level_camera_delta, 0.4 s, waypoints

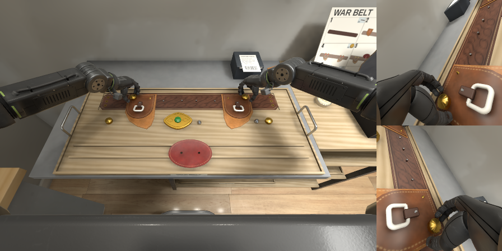R 242 517 466, 2 100 -4, -59 4 81, 37, tips 12 14 105, 20 64 105, 5 65 105, -8 34 54, -18 33 49. L -232 517 465, -1 100 4, -51 2 -86, 38, tips 12 -14 104, 20 -65 105, 5 -64 105, -8 -34 53, -18 -33 48. Base. Head 0 58. Camera 552, 0 85 53, 100 0 0

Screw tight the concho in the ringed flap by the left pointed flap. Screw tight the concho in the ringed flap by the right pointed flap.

R498499502501423504499t500500500i500500500m500500500r500500500l500500501 L501500502502423496499t500499500i500500500m500500500r500500501l500500502 B500500499
